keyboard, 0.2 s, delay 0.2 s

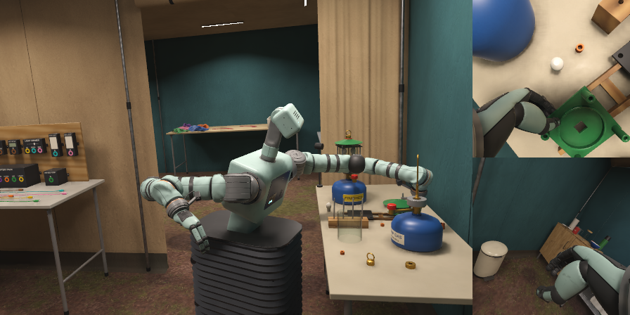R -118 415 927, 33 93 -13, 35 -25 -90, 29, tips 12 18 104, 17 60 105, 4 60 105. L 747 597 1571, 9 62 78, 7 -79 61, 5, tips 13 -38 103, 18 -55 105, 4 -57 105. Base. Camera 638, -1 18 98, 100 7 0

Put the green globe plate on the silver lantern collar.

L> r8 i5 l1 x5 thumb 0 -1 -2 index 0 1 -1
